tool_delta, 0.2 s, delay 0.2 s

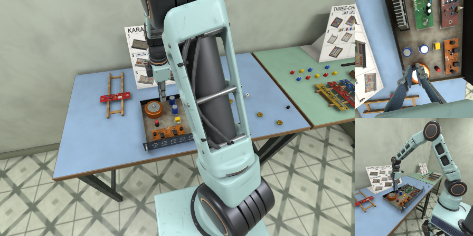R -68 541 518, 0 100 0, 32 1 -95, 13. Base. Camera 644, 0 81 59, 100 0 0

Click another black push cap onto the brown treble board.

R552577500500501507487
